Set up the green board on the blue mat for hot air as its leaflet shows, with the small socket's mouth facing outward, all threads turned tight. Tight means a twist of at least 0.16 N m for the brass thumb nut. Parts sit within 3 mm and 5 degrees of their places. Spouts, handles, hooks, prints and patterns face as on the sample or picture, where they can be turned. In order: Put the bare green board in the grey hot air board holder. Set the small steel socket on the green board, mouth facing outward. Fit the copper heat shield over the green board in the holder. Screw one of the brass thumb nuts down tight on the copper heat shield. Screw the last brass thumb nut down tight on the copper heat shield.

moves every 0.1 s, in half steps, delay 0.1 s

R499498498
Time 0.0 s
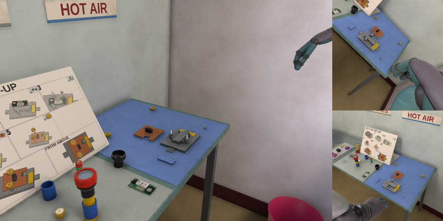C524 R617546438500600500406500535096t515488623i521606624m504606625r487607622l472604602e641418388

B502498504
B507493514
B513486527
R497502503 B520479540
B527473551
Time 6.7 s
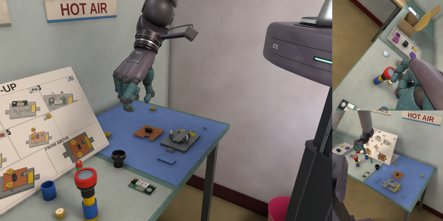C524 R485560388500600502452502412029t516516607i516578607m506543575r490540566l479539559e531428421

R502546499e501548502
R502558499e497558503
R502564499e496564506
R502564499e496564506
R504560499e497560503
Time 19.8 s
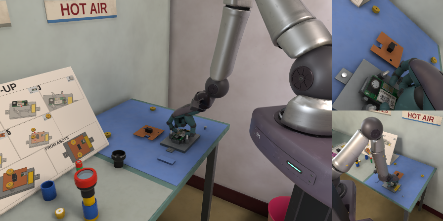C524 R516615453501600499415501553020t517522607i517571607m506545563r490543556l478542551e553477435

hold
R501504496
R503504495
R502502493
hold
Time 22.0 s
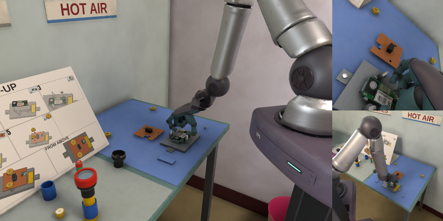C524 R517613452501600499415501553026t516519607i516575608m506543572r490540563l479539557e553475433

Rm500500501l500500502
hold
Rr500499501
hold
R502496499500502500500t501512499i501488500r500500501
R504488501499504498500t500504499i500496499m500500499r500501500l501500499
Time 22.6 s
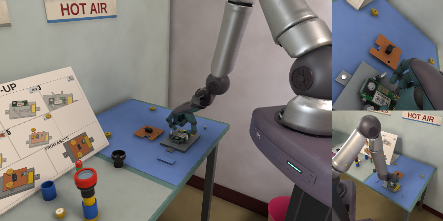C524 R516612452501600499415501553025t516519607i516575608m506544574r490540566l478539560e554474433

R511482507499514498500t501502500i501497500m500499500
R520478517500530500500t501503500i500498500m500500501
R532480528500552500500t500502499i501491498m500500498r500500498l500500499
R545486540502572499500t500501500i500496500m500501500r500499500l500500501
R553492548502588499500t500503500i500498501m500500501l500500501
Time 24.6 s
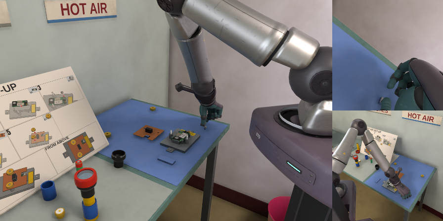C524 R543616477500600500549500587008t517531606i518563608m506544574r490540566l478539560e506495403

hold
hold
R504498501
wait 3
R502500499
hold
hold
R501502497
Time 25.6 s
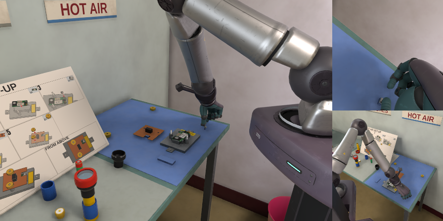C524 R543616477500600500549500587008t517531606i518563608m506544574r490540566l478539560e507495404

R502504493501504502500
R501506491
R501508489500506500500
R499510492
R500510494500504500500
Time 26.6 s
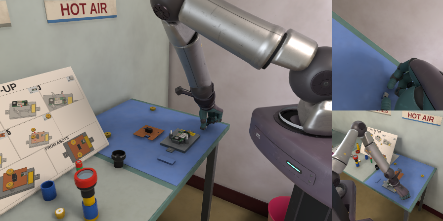C524 R543620475500600500552500585008t517531606i518563608m506544574r490540566l478539560e504499402

hold
R502500499t500505500i500495500
hold
Ri501495500
Ri501495500
Ri501495500
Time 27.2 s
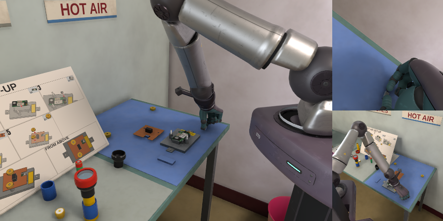C524 R543620475500600500552500585001t517535606i518559608m506543574r490540566l478539560e504499402

Rt500501500i500495500
Rt501498499i500499499
Rt501499499m500500499r500500498l501500499
Rt500502499i500498499m500500498l501500498
Rt500502500m500500497r500500498l500500498
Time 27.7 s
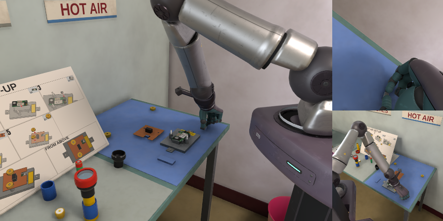C524 R543620475500600500552500585000t518534606i519555608m506543574r490540566l479539560e504499402

Rr500500498l500500498
hold
hold
R502496499
R502494499
R502488499
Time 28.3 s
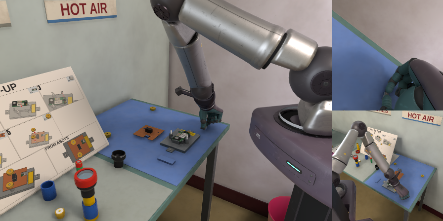C524 R543620475500600500552500585000t517535606i519555608m506543571r490540563l479539557e504499402

R502484499
R499480498
R494476494
R475468483e465528419
R452464469e451550375
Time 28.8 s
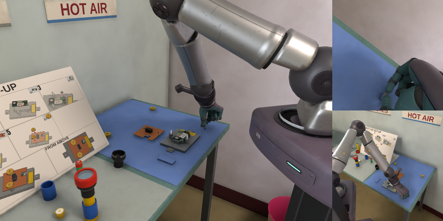C524 R543617475500600500552500585000t517535607i519554608m506543571r490540563l479539557e503498399

R421468452502500499500e447576336
R401480440e458586324
R398492436e474584342
R408502443e489572375
R435510460
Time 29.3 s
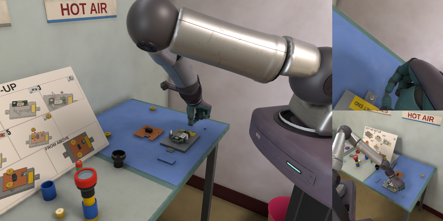C524 R527612466500600501552499585000t517535607i519554608m506543571r490540563l479539557e495512370

R462514474
R484512488
hold
hold
R500500500
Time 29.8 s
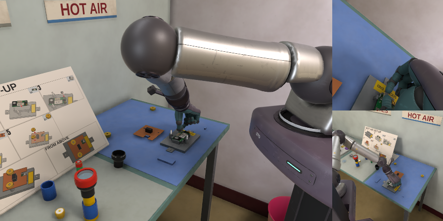C524 R519614460500600501552499585000t517535607i519554608m506543571r490540563l479539557e494519359

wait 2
R503502501498504501500
R501506502498508501500
R501508502
R501508502
R502506499
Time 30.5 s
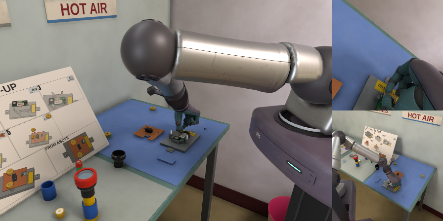C524 R519615460500600500554500584000t517535607i519554608m506543571r490540563l479539557e494520359

R502506499
hold
R499502498
R501500497
hold
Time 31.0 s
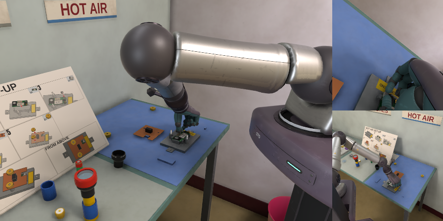C524 R518616460500600500555500583000t517535606i519554608m506543571r490540563l479539557e494521360

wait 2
Rt500501499i500499499
Rt499500500i500499500
R501498502t500498500i500502500
Rt500495501i499505500
Ri499509499m500500501r500500501l500500501
R502496499t500499500i499506500m500500502r500500502l500500502
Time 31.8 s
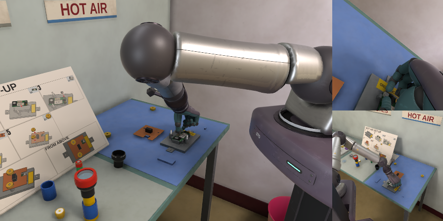C524 R518616460500600500555500583004t517531607i518558608m506543571r490540563l479539557e494521359

R502492499m500500502
R502488499m500500502r500500502
R502484499
R502480499l500500501
R502484499
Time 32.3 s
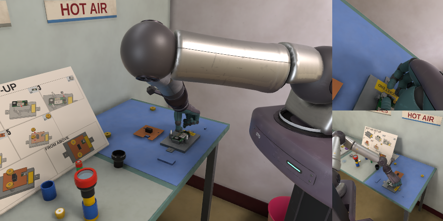C524 R518614460500600500555500583006t517531606i518563608m506543574r490540566l479539559e494520359

hold
hold
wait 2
R496492501500498500500t500495500i499505499
R486484502
R459468505500496500500
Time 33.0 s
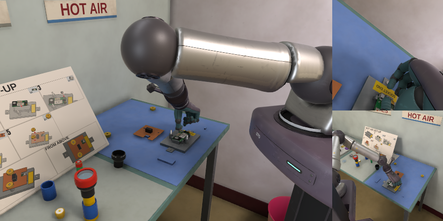C524 R518612460500600500555500584008t517530606i518564608m506543574r490540566l478539560e494519358

R429460508i500501500
R396472510500494500500e500532475
R376494513500494500500
R374520513500494500500
R386538512500494500500
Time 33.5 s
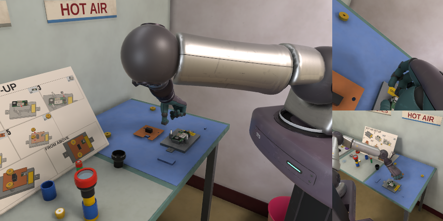C524 R503607462500600500552500585014t517527606i517568607m506543574r490540566l478539560e495522355

R421538509
R451530503
R477516501
hold
R498502501
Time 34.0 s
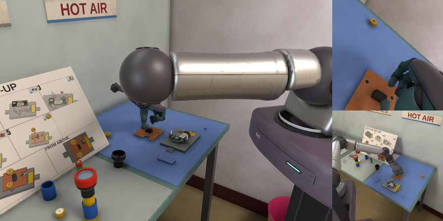C524 R487613463501600500550500586014t517527606i517568607m506543574r490540566l478539560e493531357

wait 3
R502500499
R502504499
R502508499501500502500
R503512501
R503512501
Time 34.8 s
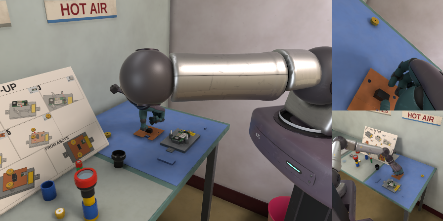C524 R486614463500600500550500587014t517527606i517568607m506543574r490540566l478539560e493531357

R503512501
R502512499
R502514499
R502514499
R502512499
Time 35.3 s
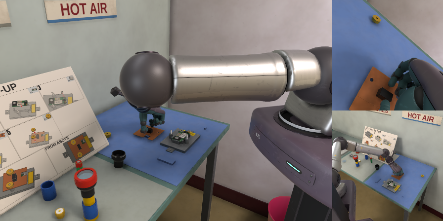C524 R486617463500600500550500587014t517527606i517568607m506543574r490540566l478539560e493532358

R502510499
hold
hold
hold
hold
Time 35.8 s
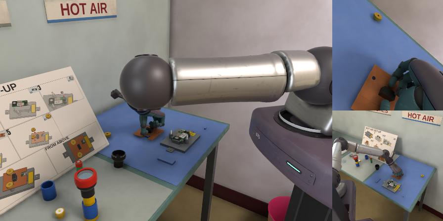C524 R486619463500600500550500587014t517527606i517568607m506543574r490540566l478539560e493534358

Rt500505500i500495500
hold
Ri500495500
Ri500495500
Rt500501500i500495500
Rt500502500i500495500
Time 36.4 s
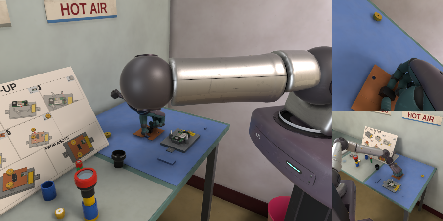C524 R486619463500600500550500587005t517532607i518561608m506543574r490540566l478539560e493534358

Rt500503500i500495500
Rt500500499i500499499
Rt501502498i501497498m500500499r500500498l501500498
Rt501505497i501496497m500500497r500500497
Rr500500497l501500497
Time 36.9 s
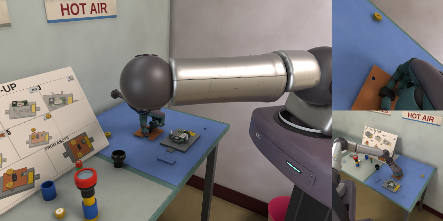C524 R486619463500600500550500587003t517532606i518558608m506543574r490540565l479539559e493534358

R502494499t500505498i501494497m500500497r500500497
R502490499500498500500m500500497r500500497l501500498
R502486499m500500497r500500497l500500498
R506472498500488500500m500500497r500500497l500500498
R510454497500474500500e505454484
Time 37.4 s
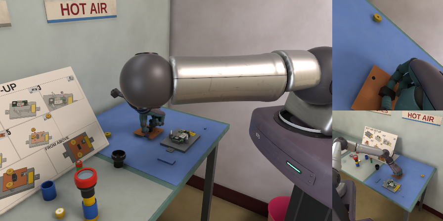C524 R486618463500600500549500587002t518533606i518558608m507543568r490540560l479539555e493533358

R517438494500454500500m500500497r500501497l500501498e510412486
R523434493500434500500e520360508
R529442491500424500500e534316546
R529462491502426499500m500501498r499501499l500501498e550302591
R529480491501434497500e575302640
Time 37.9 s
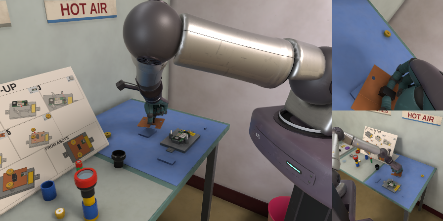C524 R490607462499600499514501599002t518533606i518558608m507544565r491541557l479540552e496512358

R524488490501440497500e603314683
R520490491502440499500m500501499r500502499e629342704
R515486493503440501500e640380699
R510486493503438503500e638420674
R510488491501436504500
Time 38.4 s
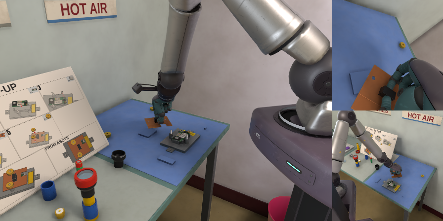C524 R495606460502600499471501596003t518533606i518558608m506545563r490543556l478541551e515477393

R515492489501428502500
R522494489499420503500
R527496487499414503500
R529498486499410503500
R529498486499412503500
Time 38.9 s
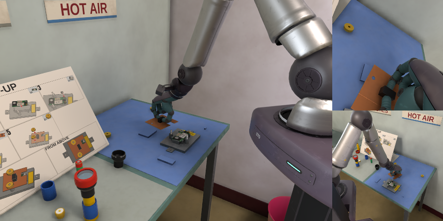C524 R499604458501600501427500568003t518533606i518558608m506545563r490543556l478541551e542470421

R526498489499426503500
R523498493498442501500
R519500494498454501500
R515502495498458501500
R516502497500462500500
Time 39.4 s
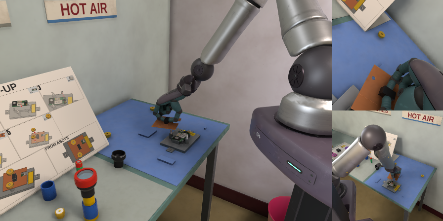C524 R503604456500600501404500528003t518533606i518558608m506545563r490543556l478541551e573476440

R516500497500464500500e586554533
R513500496500470500500e550530518
R508498493498474501500e521514508
R504498492499476503500e509506503
R503498495499478503500
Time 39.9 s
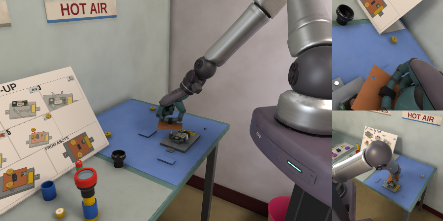C524 R506605456501600500400501508003t518533606i518558608m506545563r490543556l478541551e588485446

R504498494501478502500
R504498494500480500500e500502500
R507498496500480500500
R507498496500480500500e496500499
R507498496500480500500e498500501
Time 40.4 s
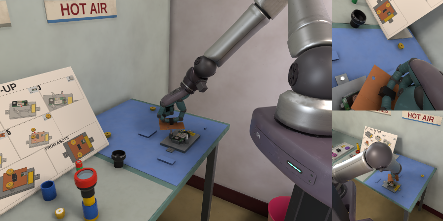C524 R506604455500600500400500493003t518533606i518558608m506545563r490543556l478541551e589486446

R507498496500480500500e498502501
R511500494500468500500e499506504
R520500491500442500500e489508506
R528500489500416500500e466502507
R531500486500400500500e437494501
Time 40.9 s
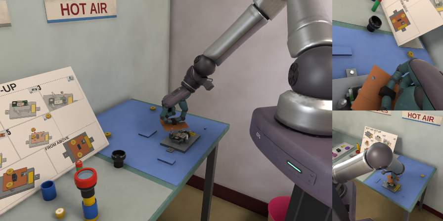C524 R508604454500600500404500472003t518533606i518558608m506545563r490543556l478541551e589487447

R531504486500402500500e418492499
R527512487500412500500e418498501
R522518489500432500500e435510506
R514520491500454500500
R509518495499474498500
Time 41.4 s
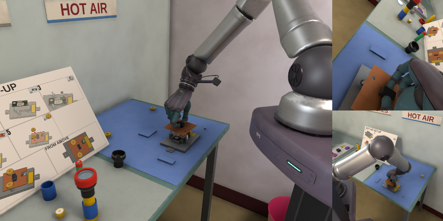C524 R514607452500600500442500419003t518533606i518558608m506545563r490543556l478541551e576486447

hold
hold
hold
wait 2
R501502497
R501504497
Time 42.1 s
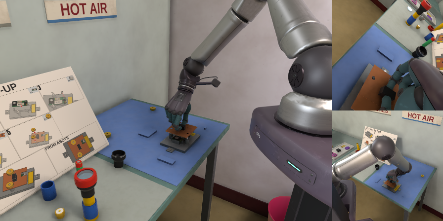C524 R515609452500600500448500415003t518533606i518558608m506545563r490543556l478541551e573488448

R501508497
R499508498501500502500
R499510498
R499512498
R501514497
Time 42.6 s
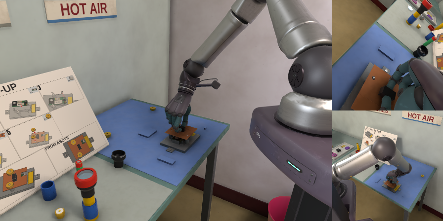C524 R515610452500600500448500415003t518533606i518558608m506545563r490543556l478541551e573490449

R501514497
R501514497
R501512497
R499510498
R499506498
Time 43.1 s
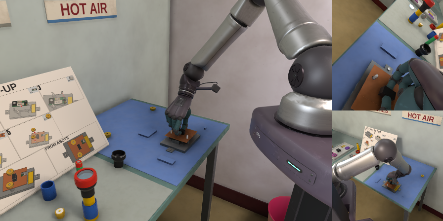C524 R515613452500600500448500415003t518533606i518558608m506545563r490543556l478541551e573492450

hold
hold
Rt500503499
Rt500501500i500498499
Rt500499500i500501500
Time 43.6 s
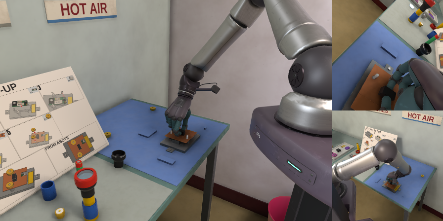C524 R515614452500600500448500415003t518533606i518558608m506545563r490543556l478541551e572492451

R502498499t500497500i500503500
R501492497t500495500i500505500
R499484498t499488499i498514500m500499505r500499502l501498502
R497466499500502500500t499491500i498512500m500499506r500498506l500498505
R490452503500506500500i499507500m500500506r500499504l500499504
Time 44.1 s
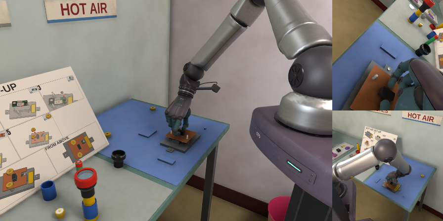C524 R515613452500600500448500415014t517526606i518566608m507545564r490543556l478541551e573492450

R471450516500518500500m500500506r500497504l500500503
R445460526500534500500m500499505r500498504
R409474538500554500500m500499504l500500502
R381488543500572500500
R359494544500586500500r500501502l500500502
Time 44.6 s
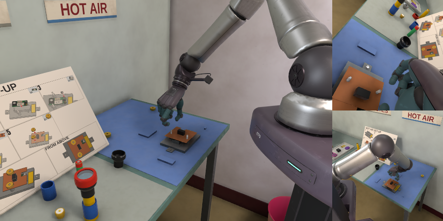C524 R505605456500600500431500427022t517521606i517573608m506543574r490539564l478539557e571487448

R347498535500592500500
R340502524500596500500l501500502
R335506511501598502500
R335520497501598502500
R342536486503594501500
